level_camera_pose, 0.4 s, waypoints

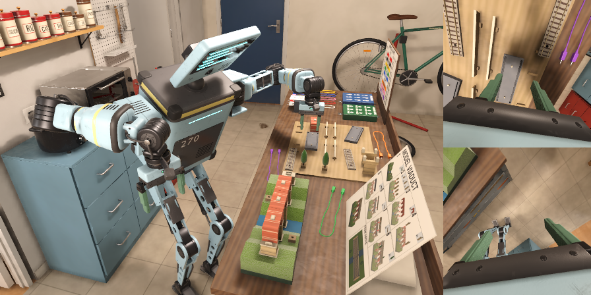R -192 573 751, 0 100 0, -74 0 -67, 110. L 386 674 1391, -1 100 0, -96 0 27, 61. Base. Camera 788, -2 48 88, 100 5 0
R452643438500600500426500433110 L596668598499600500404500527061 B500500500

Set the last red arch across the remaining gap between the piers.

L611675633500600500403500525061
